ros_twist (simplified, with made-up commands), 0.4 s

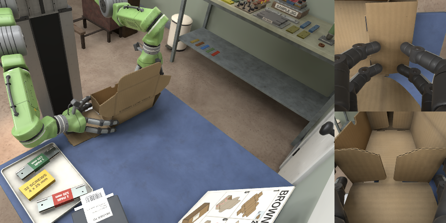R 502 -91 28, 2 96 -29, 100 -2 0, 126, tips 19 -79 144, 18 77 145, -18 76 145, -18 -77 145. L 525 109 94, 1 0 -100, 5 100 0, 26, tips 18 21 145, 18 -21 145, -18 -19 145, -18 19 145. Base. Camera 1033 -434 700, -41 58 -71, 71 69 16

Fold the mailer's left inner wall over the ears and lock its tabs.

right_twist: {linear: {x: 0.000, y: 0.000, z: 0.000}, angular: {x: 0.00, y: 0.00, z: 0.00}}
right_gripper: {position: 0.126}
right_thumb: {thumb_x: 0.000, thumb_y: -0.001, thumb_z: 0.002}
right_index: {index_x: 0.000, index_y: 0.003, index_z: -0.001}
right_middle: {middle_x: 0.000, middle_y: 0.000, middle_z: 0.000}
right_ring: {ring_x: 0.000, ring_y: 0.000, ring_z: 0.000}
left_twist: {linear: {x: -0.001, y: 0.015, z: -0.003}, angular: {x: 0.00, y: 0.01, z: 0.00}}
left_gripper: {position: 0.038}
left_thumb: {thumb_x: 0.000, thumb_y: 0.000, thumb_z: 0.000}
left_index: {index_x: 0.000, index_y: -0.003, index_z: 0.001}
left_middle: {middle_x: 0.000, middle_y: 0.000, middle_z: 0.000}
left_ring: {ring_x: 0.000, ring_y: 0.000, ring_z: 0.000}
cmd_vel: {linear: {x: 0.000, y: 0.000}, angular: {z: 0.000}}
